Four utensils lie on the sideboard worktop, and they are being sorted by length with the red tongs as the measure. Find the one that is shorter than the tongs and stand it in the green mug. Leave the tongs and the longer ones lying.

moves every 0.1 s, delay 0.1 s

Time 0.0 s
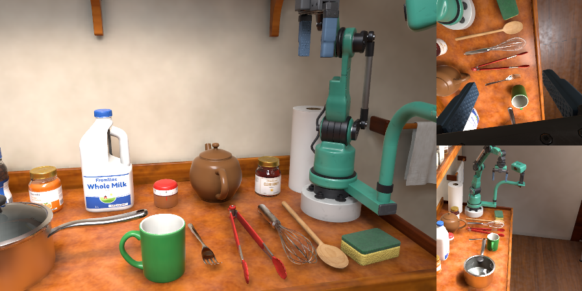C515 R540502406500600500519500402076

hold
R496503501500498500500
R489509503499495500500
R478519507498489501500
R467531511497482502492
R460540513497477502500
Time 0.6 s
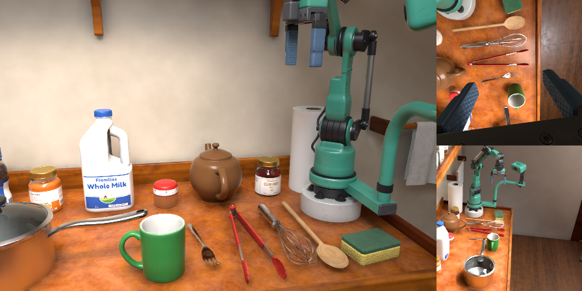C515 R532509408499600497533498406076

R457546514496473503481
R458547513496471503500
R459550512495469503489
R461551512495467503500
R464552511495467504493
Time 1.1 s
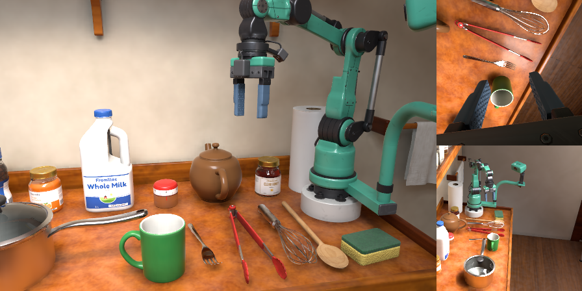C515 R510534415499599488576493435046

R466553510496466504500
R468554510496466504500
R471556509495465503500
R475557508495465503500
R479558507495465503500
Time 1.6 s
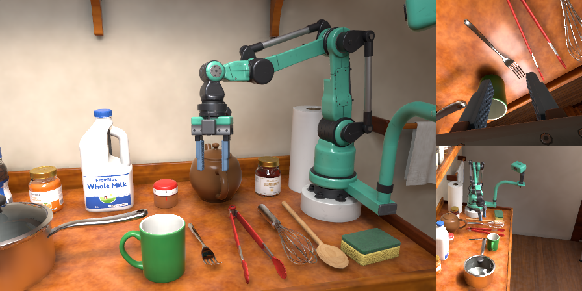C515 R495563419503598479599495490039

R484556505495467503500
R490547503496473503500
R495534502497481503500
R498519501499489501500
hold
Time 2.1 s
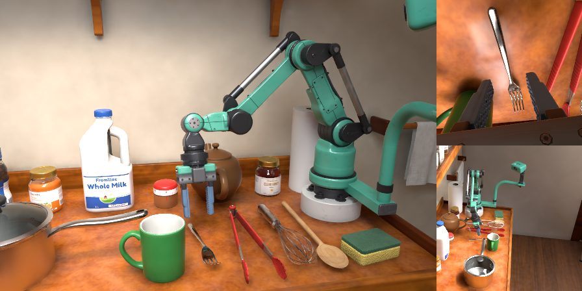C515 R490584421508597475595500531039

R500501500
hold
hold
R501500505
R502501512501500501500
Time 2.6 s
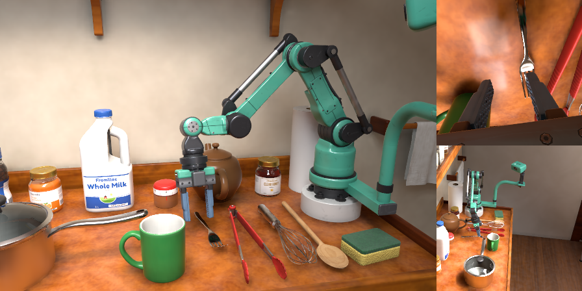C515 R490584421509597476595500532039

R503505524506500502500
R504511531510500503500
R504519527509500503500
R502525516505500502500
R501523508503500501500
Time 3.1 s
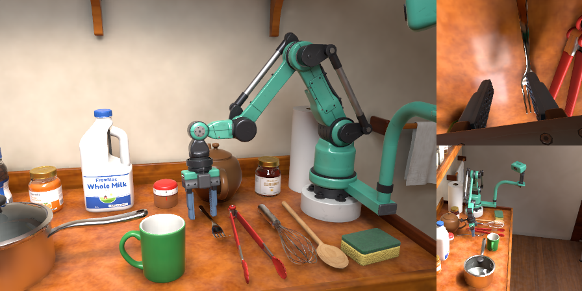C515 R491591433505599486595500532039

R500516503
R500501500500500500500
hold
hold
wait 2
R501496501502500500500
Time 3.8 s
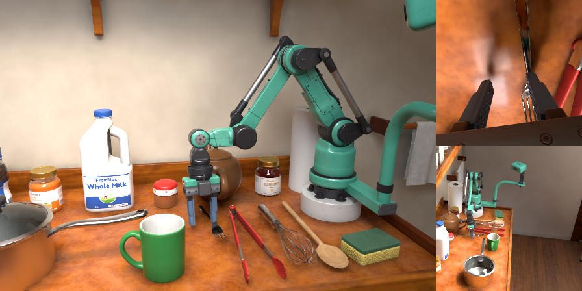C515 R491593434505599487595500532039

R501491504504500499497
R503489509509500498500
R504489514514499496494
R505491518517499495500
R505494520517500495500
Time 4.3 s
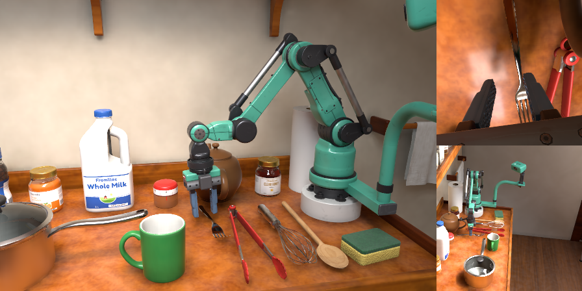C515 R493588439509599505594489532033

R504499518513500497500
R502502513507500499500
R501502508
hold
hold
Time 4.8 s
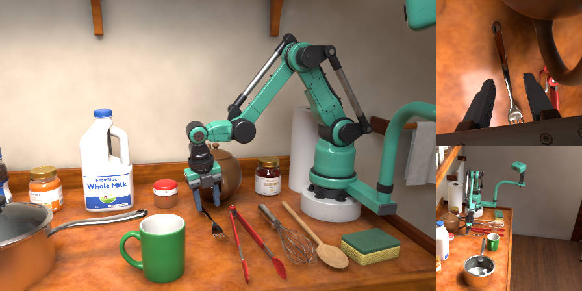C515 R494588445512598518594483530033

hold
R500503499
R500507500
R500511500
R500514500
R500513500
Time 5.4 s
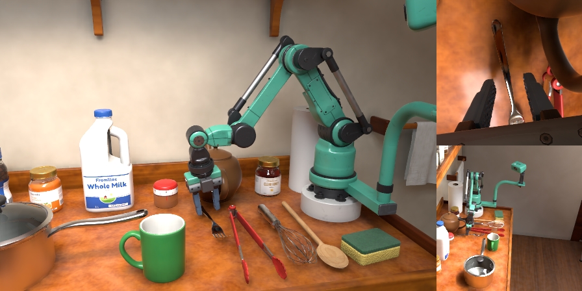C515 R494592445512598518594483530033

R500509500500500499467
R500505500
R500503500
hold
hold
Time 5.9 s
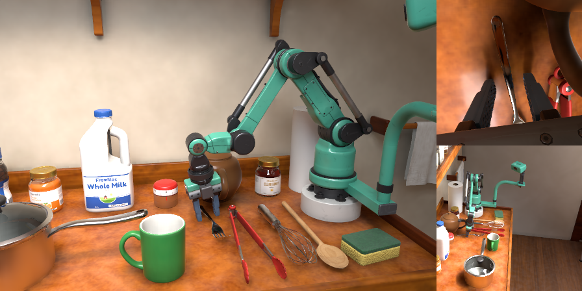C515 R494595445513598517594483530011

hold
hold
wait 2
R500493499
R499483498501499501500
R497467495503497502500
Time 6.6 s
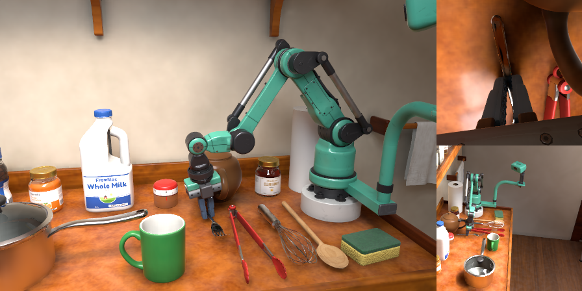C515 R494592444512598518594483530007

R494454491507495503500
R491447485513491505500
R488447481519487508500
R485451477522485511500
R483456475523484513500
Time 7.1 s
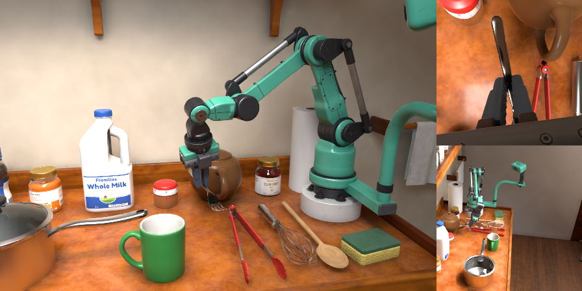C515 R489567437496591542589484542007

R481460473524483514500
R480464471523483516500
R480468469521483517500
R480469467520483519500
R479472465519484520500
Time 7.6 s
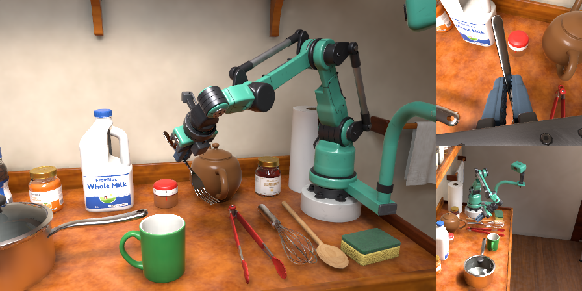C515 R479549422457562566578488561007

R478474461518484521500
R477481457516486520500
R477486456513489518500
R482494465508493512500
R489500478504497506500
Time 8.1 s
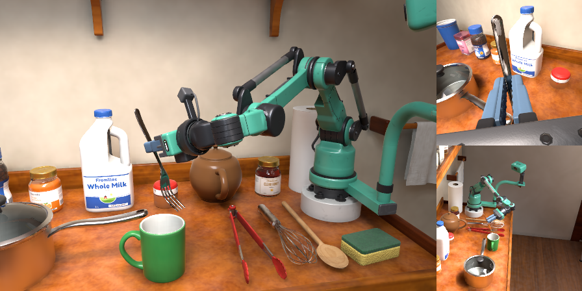C515 R468540401429527565566493575007

R495502489
R498501496
hold
hold
R500506501
R500513500
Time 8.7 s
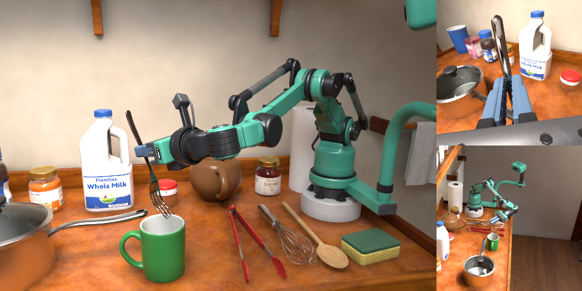C515 R467540398428524565566494575007

R501524499
R502533499
R502539499
R502540499
R502535499
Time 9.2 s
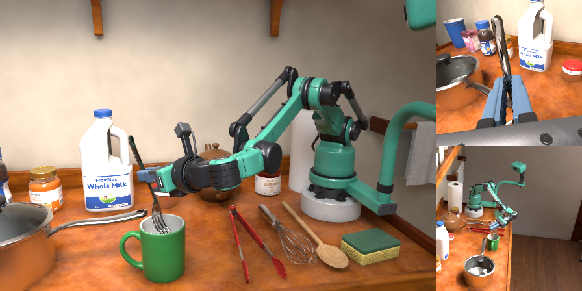C515 R467555398428524565566494575007

R502528499
R501520499
R500513499
R500506500
R500502500
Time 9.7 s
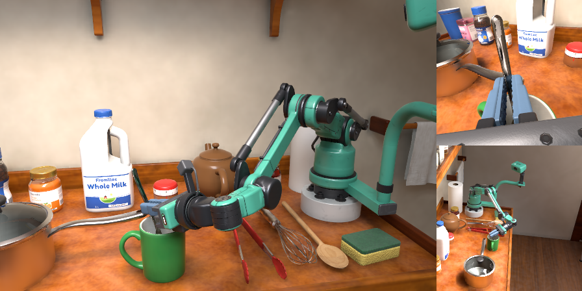C515 R468567397428524565566494575007

hold
hold
R500500500500500500522
hold
hold
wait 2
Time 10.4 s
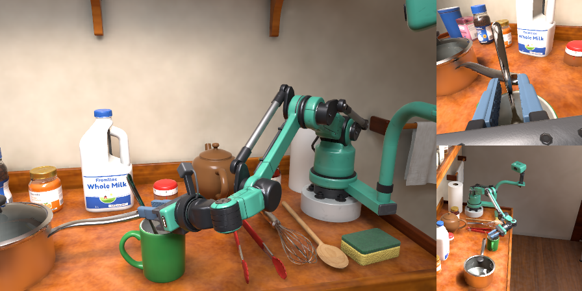C515 R468567397428525565566494575029

hold
R503499498500500500517
R507497493
R514491487500500500530
R522484480
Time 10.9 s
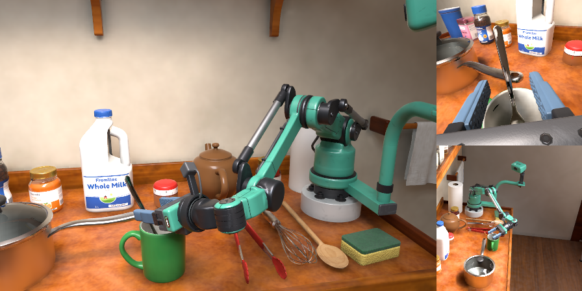C515 R471566395428525565566494575067

R526475476
R525469477
R520470482
R513477489
R506486494
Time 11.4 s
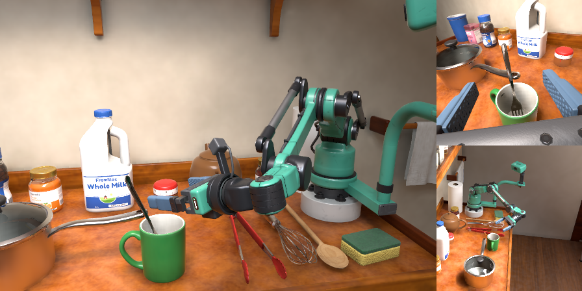C515 R482552385428525565566494575076

hold
hold
R500500500
hold
hold
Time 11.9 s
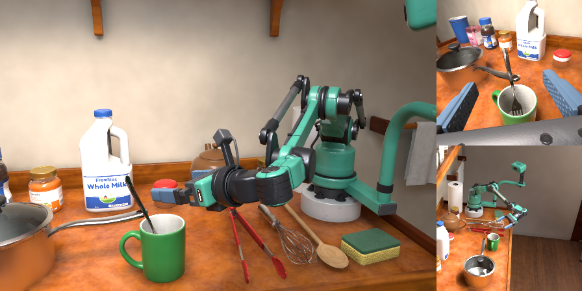C515 R482551384428525565566494575076

hold
hold
hold
hold
hold
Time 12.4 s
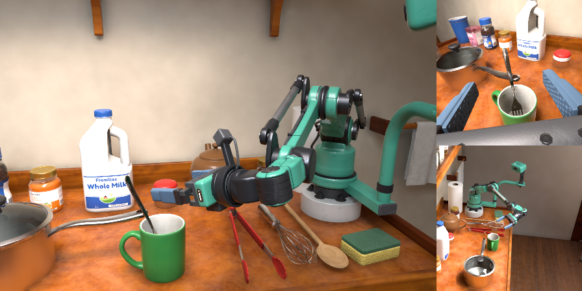C515 R482551384428525565566494575076

done
